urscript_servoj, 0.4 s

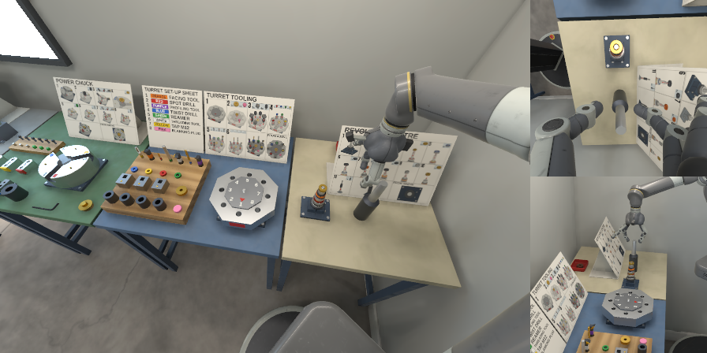R joints 3 25 47 94 -43 81 -7, 516 291 1114, 0 0 -100, 85 53 0, 52, tips 0 -39 176, 30 124 157, 0 36 178, -30 122 160. Torso joints 774. Base. Head 46 52. Camera -8 211 1636, 43 44 -79, 72 -70 0
servoj([0.0605, 0.4408, 0.8172, 1.6489, -0.7428, 1.4199, -0.1275])
rq_move(168)
set_thumb([0.000, -0.039, 0.176])
set_index([0.030, 0.124, 0.157])
set_middle([0.000, 0.036, 0.178])
set_ring([-0.030, 0.122, 0.160])
set_torso([0.774])
set_base([0.000, 0.000, 0.0000])
set_head([0.8013, 0.9084])

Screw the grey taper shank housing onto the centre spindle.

servoj([0.2095, 0.5116, 0.9639, 1.6234, -0.8634, 1.4754, -0.8893])
set_ring([-0.030, 0.126, 0.156])
set_base([0.000, 0.000, 0.0001])
